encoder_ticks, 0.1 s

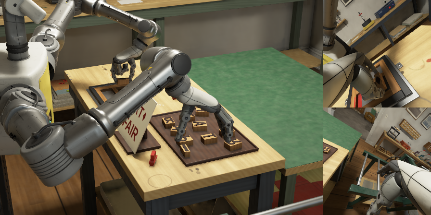R joints 61 92 -30 103 -93 82 -150, 560 -387 267, 0 0 -100, 100 0 0, 104, tips 9 -10 133, 25 112 135, 7 113 135, -11 113 131. L joints 77 99 -86 114 129 -103 -135, 371 504 60, -7 -2 -100, 96 28 -7, 29, tips 13 -19 134, 16 -79 135, 7 -48 68, -11 -46 60. Torso joints 635. Base. Camera 355 -1580 928, 8 90 -44, 100 -9 0
2742,3090,1702,3218,993,2981,337,104,9,-10,133,25,112,135,7,113,135,-11,113,131,2927,3172,1067,3341,3511,871,510,29,13,-19,134,16,-79,135,7,-48,68,-11,-46,60,635,0,0,2048

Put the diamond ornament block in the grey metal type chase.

2742,3090,1702,3218,993,2981,337,104,9,-10,133,25,112,135,7,113,135,-11,113,131,2919,3174,1064,3342,3511,883,513,14,15,-40,130,19,-59,131,7,-48,68,-11,-46,60,635,0,0,2048
